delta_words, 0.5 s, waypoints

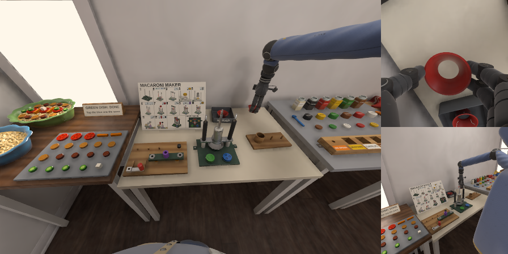R 441 491 749, 0 100 1, -42 1 -91, 65, tips 0 -44 176, 15 43 178, -15 43 178. Head 8 42. Camera 586, 0 67 74, 100 1 0

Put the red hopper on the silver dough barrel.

R left 110 up 133 near 101 ccw 11 close 15t500508499i500493499m500493499
